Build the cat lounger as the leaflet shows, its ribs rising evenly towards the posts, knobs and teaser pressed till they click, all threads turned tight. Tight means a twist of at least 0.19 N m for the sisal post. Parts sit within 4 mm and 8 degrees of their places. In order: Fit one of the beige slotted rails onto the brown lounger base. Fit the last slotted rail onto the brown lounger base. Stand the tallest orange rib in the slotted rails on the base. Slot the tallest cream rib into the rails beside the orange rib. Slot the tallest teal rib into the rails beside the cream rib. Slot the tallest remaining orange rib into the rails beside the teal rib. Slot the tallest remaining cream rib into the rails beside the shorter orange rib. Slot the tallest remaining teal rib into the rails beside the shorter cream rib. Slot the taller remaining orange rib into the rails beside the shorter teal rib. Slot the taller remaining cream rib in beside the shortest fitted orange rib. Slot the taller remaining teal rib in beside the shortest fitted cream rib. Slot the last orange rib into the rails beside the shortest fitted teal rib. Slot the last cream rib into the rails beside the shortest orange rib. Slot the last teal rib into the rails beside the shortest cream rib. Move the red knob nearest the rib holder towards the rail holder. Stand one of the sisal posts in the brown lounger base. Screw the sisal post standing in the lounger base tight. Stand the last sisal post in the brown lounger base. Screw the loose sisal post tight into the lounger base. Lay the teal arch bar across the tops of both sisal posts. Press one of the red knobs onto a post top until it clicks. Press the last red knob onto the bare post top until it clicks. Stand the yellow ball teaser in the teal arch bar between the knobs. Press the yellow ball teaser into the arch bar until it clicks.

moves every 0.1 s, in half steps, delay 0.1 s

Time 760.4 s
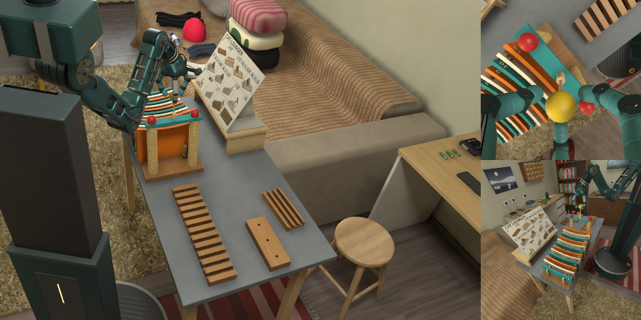C541 R464715574501600500426500432045t500469652i527516653m473516653e431704518

Rt500505500i495497500m505497500
Rt500505500i495497500m505497500
Rt500505500i495497500m505497500
Rt500502500i498499500m505497500
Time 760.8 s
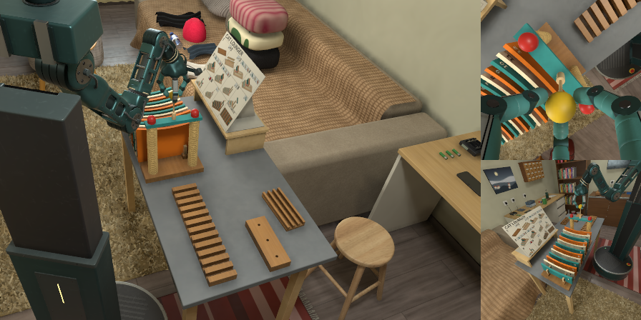C541 R464715574501600500426500432033t500475652i522513653m479512653e431704518

Rt500504498i494496497m506496497
Rt500508496i488493494m511494494
Rt500513494i483490491m515491491
Rt500512495i485491492
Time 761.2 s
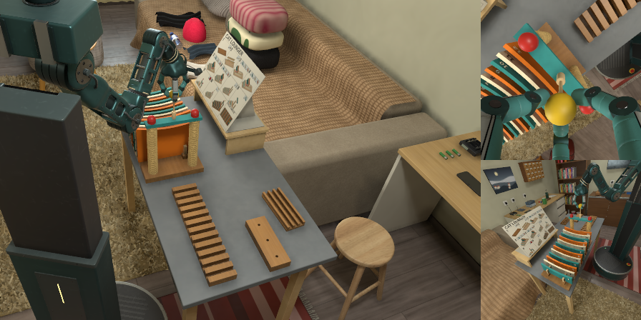C541 R464715574501600500426500432027t500477652i519511652m482510652e431704518

Rm513492493
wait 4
R502500501
hold
hold
